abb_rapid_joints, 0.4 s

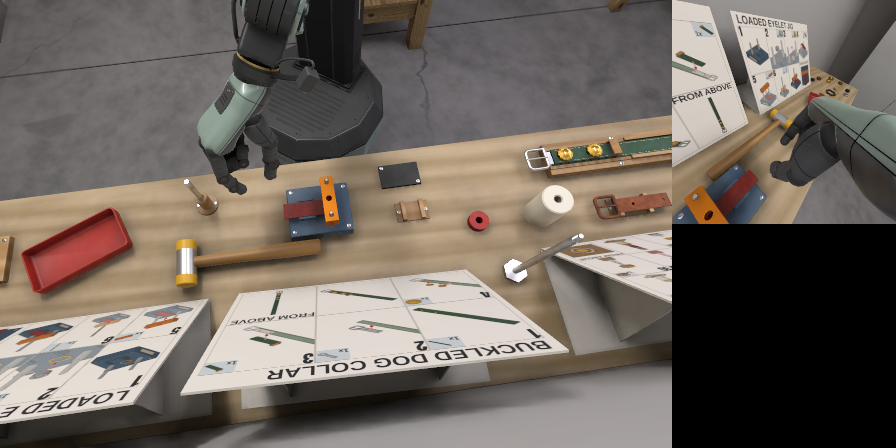R joints -37 40 93 -28 -100 62, 688 354 134, 17 29 -94, 85 -52 -1, 19, tips 20 30 149, 20 83 151, 8 52 90, -13 49 79. Torso joints 561. Base. Camera 865 623 708, -29 -18 -94, -50 87 -1
MoveAbsJ [-36.5,40.1,93.1,-27.6,-100.2,61.6], vmax, fine, tool0;
g_MoveTo 18.8;
Set_thumb [19.6,29.8,148.7];
Set_index [20.3,82.9,150.6];
Set_middle [8.1,52.4,89.6];
Set_ring [-13.3,48.5,79.4];
Set_torso [560.7];
Set_base [0.0,0.0,0.0];

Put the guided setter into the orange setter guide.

MoveAbsJ [-23.6,33.1,104.1,-8.0,-90.1,55.5], vmax, fine, tool0;
Set_thumb [19.8,30.0,149.0];
Set_index [20.3,82.7,150.6];
Set_middle [8.0,52.1,89.4];
Set_ring [-13.3,47.8,79.5];
Set_base [-0.1,0.0,0.0];
